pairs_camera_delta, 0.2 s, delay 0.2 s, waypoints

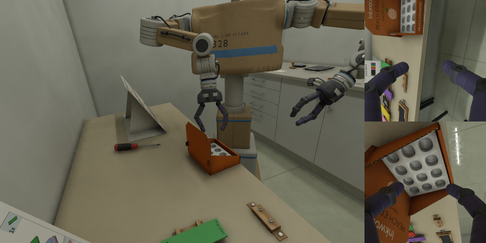R 115 24 707, 12 99 11, 99 -12 -1, 56, tips 0 -37 146, 0 36 147. L 384 -12 622, -70 68 24, 65 45 61, 44, tips 0 31 146, 0 -30 146. Base. Camera 1287, -10 -91 -40

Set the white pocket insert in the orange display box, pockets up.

R: position x=+6 y=-60 z=+39 rotation rx=-8.6 ry=+0.9 rz=+0.0 grip=-1 thumb thumb_x=+0 thumb_y=+0 thumb_z=+0 index index_x=+0 index_y=+0 index_z=+0 | L: position x=+0 y=+0 z=+0 rotation rx=+0.1 ry=+0.0 rz=-0.1 grip=+1 index index_x=+0 index_y=+0 index_z=+0 | base forward=+0 left=+0 turn_left=+0.1
